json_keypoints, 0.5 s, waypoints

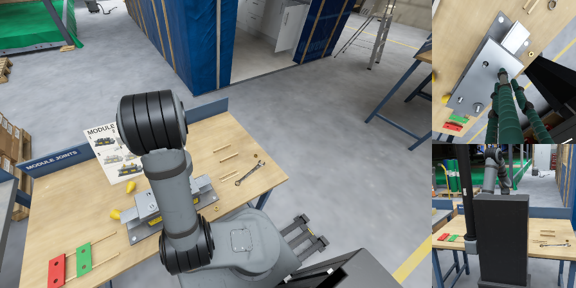R 370 85 965, -1 0 -100, -17 -99 0, 33. Base. Camera 9 132 1635, 58 -31 -76, -47 -88 0
{"arm": {"points": [370.7, 84.5, 1085.2, 374.0, 110.8, 965.2, 365.1, 58.3, 965.2]}, "base": [0.0, 0.0, 0.000]}

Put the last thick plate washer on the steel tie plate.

{"arm": {"points": [370.4, 84.9, 1073.6, 373.4, 106.0, 953.5, 366.1, 63.0, 953.7]}, "base": [0.0, 0.2, 0.000]}
